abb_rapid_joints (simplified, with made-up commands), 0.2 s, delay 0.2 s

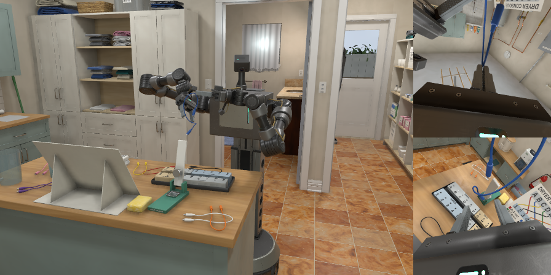R joints 115 37 -79 127 -71 -14 108, 541 -103 314, 66 45 -60, 75 -38 54, 54. L joints 67 8 -22 117 -59 -39 -93, 569 -29 444, 60 -79 14, 79 61 0, 2. Torso joints 723. Base. Camera 1962 681 631, -87 -42 -25, -43 90 0
T_ROB_R: MoveAbsJ [115.0,36.7,-78.5,126.9,-71.4,-13.9,107.6], v10, fine, tool0;
T_ROB_R: g_MoveTo 54.2;
T_ROB_L: MoveAbsJ [67.4,8.2,-21.6,117.0,-58.7,-39.5,-93.3], v10, fine, tool0;
T_ROB_L: g_MoveTo 2.4;
Set_torso [722.9];
Set_base [0.0,0.0,0.0];

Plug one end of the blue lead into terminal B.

T_ROB_L: g_MoveTo 3.7;
